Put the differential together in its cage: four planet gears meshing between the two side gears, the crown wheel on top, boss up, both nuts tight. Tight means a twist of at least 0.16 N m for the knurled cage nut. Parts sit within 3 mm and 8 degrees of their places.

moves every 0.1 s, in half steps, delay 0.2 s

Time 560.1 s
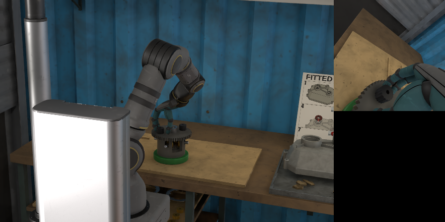C518 R501660684499600500428500569032t513518605i521566606m505561605e500582600

R466500497i500498500m500502501
R492500474
R507500471i500501500
R509500479t506504500
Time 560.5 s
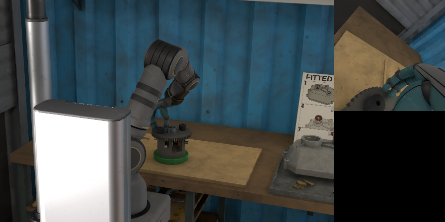C518 R496660686500600500428500569033t508515605i520560605m505560606e499581601

Rt505504500
Rt501501500
hold
Rt499499500
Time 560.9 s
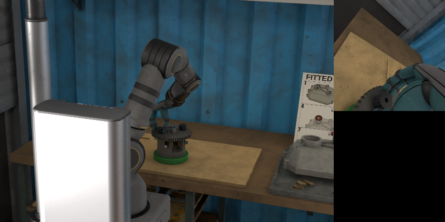C518 R497660684500600500428500569029t514519605i520561605m505560606e498581599

R501500496
R504500472
R505500454
R510500471
R520500503m500496499
R535500526m500492498
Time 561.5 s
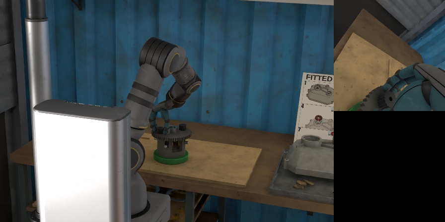C518 R497660679500600500428500569033t513518605i520561605m505567607e495579596

R539502536m499490497
R509500546m499489497
R472500550i498493500m500491498
R455500528i498492500m500499501
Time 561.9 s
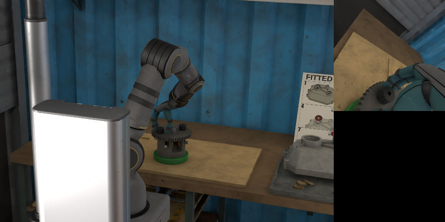C518 R501660683499600500427500569034t513518605i522567606m505561605e500582600

R462500496i500498500m500503501
R469500477
R470500469t504504500
R495500455t506506500i500501500e481484469
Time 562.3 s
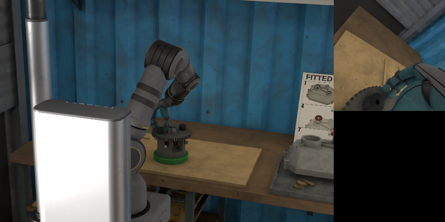C518 R496660687500600500428500569033t508514605i520559606m505559605e498581601

R525500443t507510499
R544500466
R540500502t501501500
R538502528t499499500
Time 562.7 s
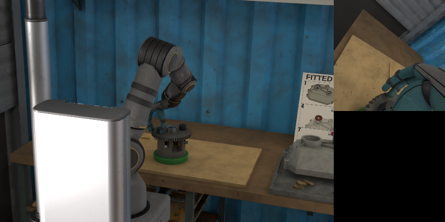C518 R496660679500600500428500569030t513519604i520560605m505562605e495579596

R539502538m499492499
R509500546t499499500m499490498
R474500553i498493499m500492498
R457500530i498493499m500499500
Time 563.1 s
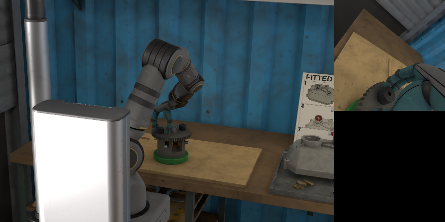C518 R501660683499600500427500569034t513519604i521567606m505562606e501582600

R462500496i500498500m500502501
R469500475
R471500467
R493500454t507506500i500501500
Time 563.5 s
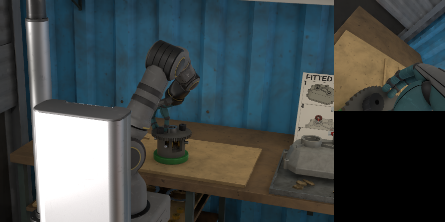C518 R496660687500600500428500569033t508514604i520560605m505560605e499582601

R525500445t508509500
R544500466t504507500
R540500502t500501500
R540502528
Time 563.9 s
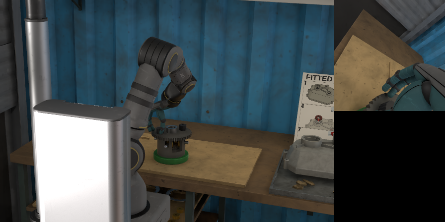C518 R496660679500600500428500569030t514518604i520561605m505561606e495579596

R539502538m499492498
R509500548t499499500i500499500m498490498
R476500553i498494499m499491497
R457500530i498492499m500498499
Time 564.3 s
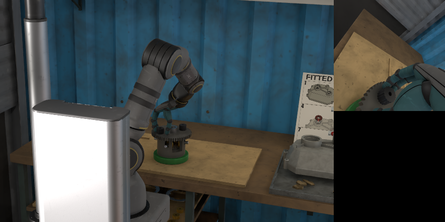C518 R501660683499600500427500569034t513519604i522567606m506563606e501582600

R462500496i499498500m500501501
R469498475m500503501
R470500469i500501500m500502501
R493500454t508505500
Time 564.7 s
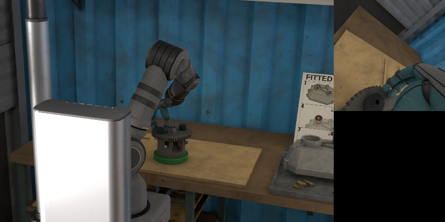C518 R496660687500600500428500569033t508515604i520560605m505559605e499581601

R523500441t512508500
R542500466t508508500
R540500502t501502500
R540502530t498499500m500496499
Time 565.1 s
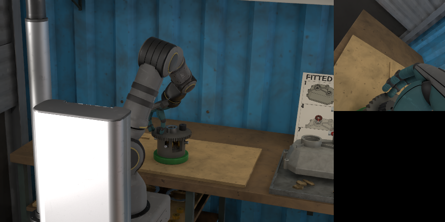C518 R496660679500600500428500569030t514518604i520560605m505562606e495579596

R541502539m499492498
R511500548m499490498
R476500553m499491498
R457500530i498493499m500498500
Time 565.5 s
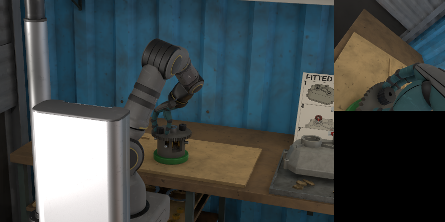C518 R501660683499600500427500569034t513518604i522567606m506563606e501582600

R466500497i500498500m500501500
R492498474m500503501
R507500471t503504500i500501500
R509500479t505504500
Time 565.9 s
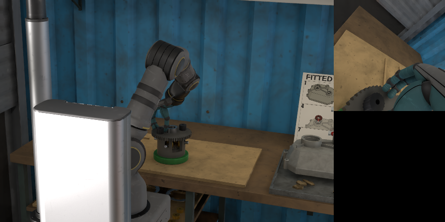C518 R496660687500600500428500569032t509515604i520560605m505559605e500582601

Rt504504500
Rt501501500
hold
Rt499499500
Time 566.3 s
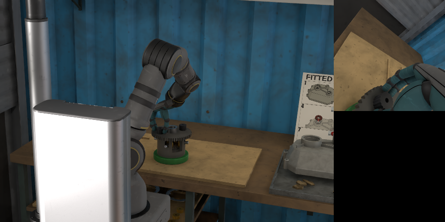C518 R497660684500600500428500569030t514519604i520561605m505561606e499581599

Rt499502500i500498500m500497500
Rt499504500i500493500m500494500
Rt500505500i500490500
Rt500504500i500496500m500494500
Rt500500499i501500500
Rt501510498i499497499m500496498
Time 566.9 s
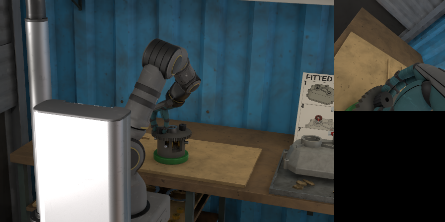C518 R497660684500600500428500569021t513522605i520555605m505556606e499581599

Rt502519494i499491497m500492496
Rt501516496i499493498m500494497
Rt501516495i499492498m499493497
Rt502517495m499492497
Rt503519494i498491497m499491496
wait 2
R502500500500518500500t503522492i499489497m500489496
R504500501500538500500t504525490i499488496m500488495
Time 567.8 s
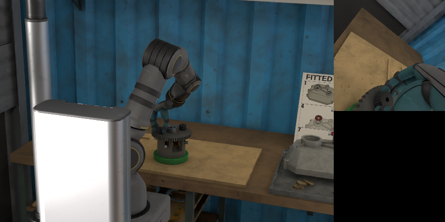C518 R497660683500600500428500569018t512523604i520554605m505554605e499581599

R504500501500552500500t504526490i498487496
R502500500500556500500t504522492i498488496m500489495
R502500500500556498500t505518494i498491497m500491496
R502500500500554498500t505520493i498490497m500489496
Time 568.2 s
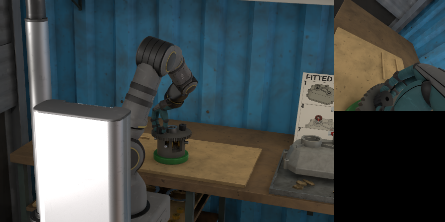C518 R497660683500600500447500585017t511524604i521553605m505554605e493578597

R502500500500538500500t507523492i497489496m499488495
Rt508525490i497488496m499486494
R504500501t509525490
Rt510525490
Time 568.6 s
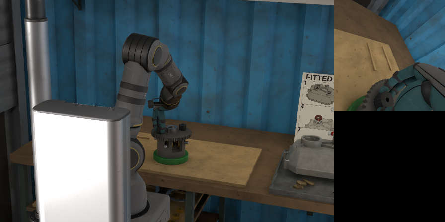C518 R497660683500600500470500595016t509525604i521552605m506554605e486576594

hold
R504500501500504500500
R504500501500514500500
R504500501500528500500
R504500501500536500500t511525490i497487495
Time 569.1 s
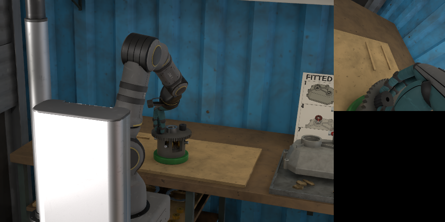C518 R497660683500600500471500596016t509525604i521553605m506554605e485576594

R504500501500538500500
R504500501500528500500
hold
Rt513525489
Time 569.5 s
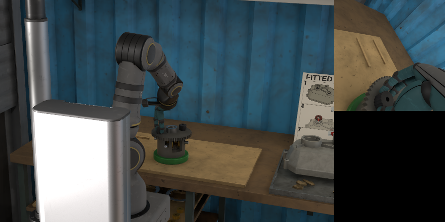C518 R497660683500600500490500600016t509525604i522552605m506554605e481575593

hold
hold
R502500500500500500500
hold
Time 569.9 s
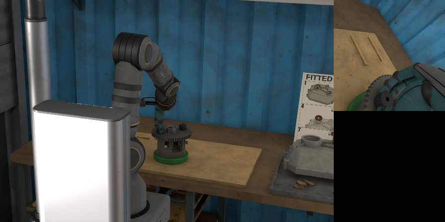C518 R497660683500600500494499600016t510525604i522552605m506554605e480575593

Rt513525490i496487495
hold
hold
Rt513526489
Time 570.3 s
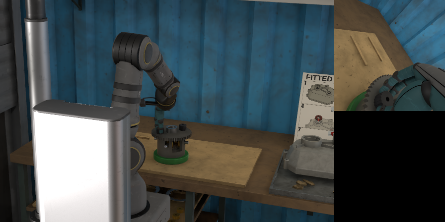C518 R497660683500600501494499600016t511525604i522552605m506554605e480575593

hold
hold
Rt509519494i497491497m499490496
Rt503506499i499497499m500497499
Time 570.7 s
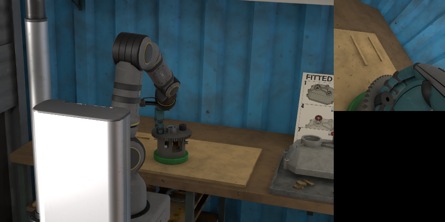C518 R497660683500600501494499600016t512524604i521552605m506554605e480575593

Rt500499500i500501500m500501500
Rt500499500i500501500m500501500
Rt500499500i500502500m500502500
Rt501498500i500502500m500502500
Rt501494500i500506500m500506500
Ri499507500
hold
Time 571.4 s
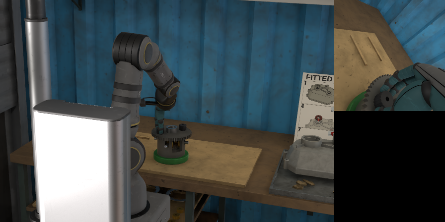C518 R497660683500600501494499600023t512521604i522556605m506558606e480575593

Rt500499500i499502500m499501500
hold
hold
R502482500t500497500i500503500m500503499
R506462499t500491500i500509500m500508499
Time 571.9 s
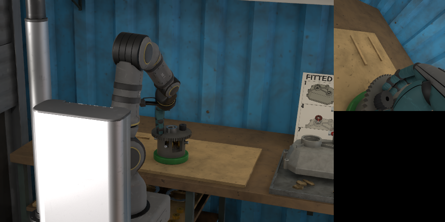C518 R497660683500600501494499600033t512517604i520562605m505562606e480575593

R527440496t500487500i500514500m500513500
R550430489498500500500
R575424483
R586426479
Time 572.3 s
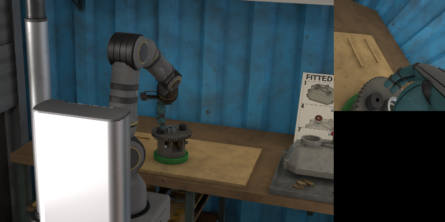C518 R501652683500600500494500600055t512506604i521574605m505573605e477574591

R582438480
R567452484
R542472490
hold
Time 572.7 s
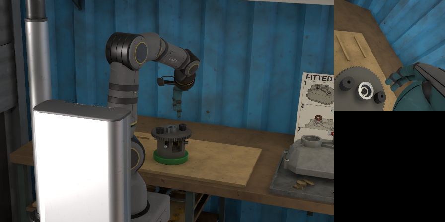C518 R515641679500600500494500600059t512504604i520576605m505575605e477574590

hold
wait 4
R502500502
hold
hold
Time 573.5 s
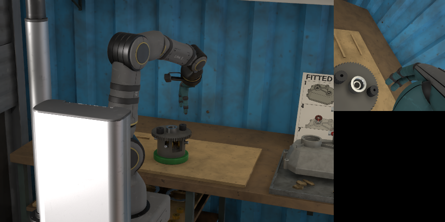C518 R517639678500600500494500600059t512504604i520576605m505575605e478574590

hold
hold
hold
hold
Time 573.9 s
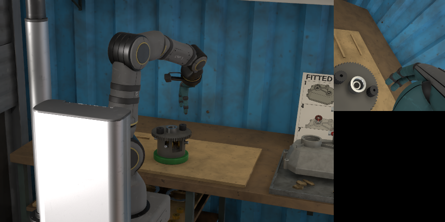C518 R517639679500600500494500600059t512504604i520576605m505575605e478574590

hold
hold
hold
hold
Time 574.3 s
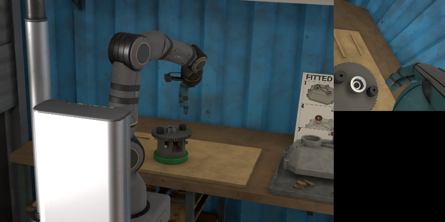C518 R517639679500600500494500600059t512504604i520576605m505575605e478574590

done
